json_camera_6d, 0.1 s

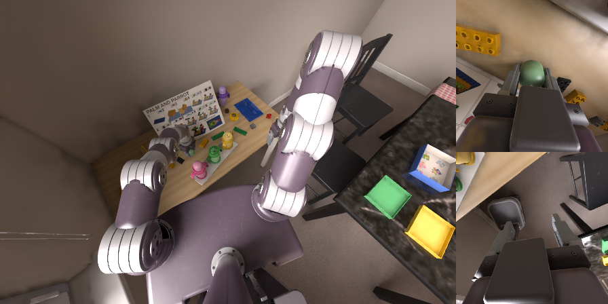R 241 -61 809, 0 46 89, 95 -28 15, 80. L -236 -3 1040, 0 47 88, -44 79 -42, 48. Base. Camera 937, 0 -46 -89
{"right": {"position": [0.241, -0.061, 0.809], "rotation": [-0.320, -0.841, 0.436, 0.947, -0.284, 0.148], "gripper": 0.080}, "left": {"position": [-0.236, -0.003, 1.040], "rotation": [0.896, 0.391, -0.210, -0.444, 0.791, -0.422], "gripper": 0.048}, "base": [0.000, 0.000, 0.000]}

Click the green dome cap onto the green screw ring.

{"right": {"position": [0.240, -0.061, 0.809], "rotation": [-0.320, -0.841, 0.435, 0.947, -0.284, 0.148], "gripper": 0.080}, "left": {"position": [-0.235, -0.012, 1.022], "rotation": [0.896, 0.391, -0.210, -0.444, 0.791, -0.420], "gripper": 0.038}, "base": [0.000, 0.000, 0.000]}
